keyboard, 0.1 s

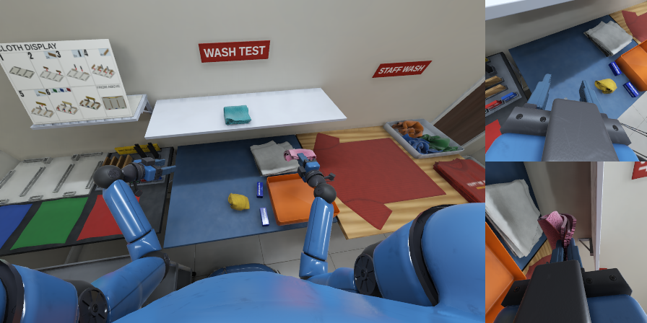R 274 592 490, -13 22 97, -3 -98 22, 10. L -333 576 427, 42 62 66, 85 0 -53, 58. Base. Head -6 52. Camera 1671, 0 79 62, 100 0 0

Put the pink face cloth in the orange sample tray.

R> d9 f9 s1 k1 x5
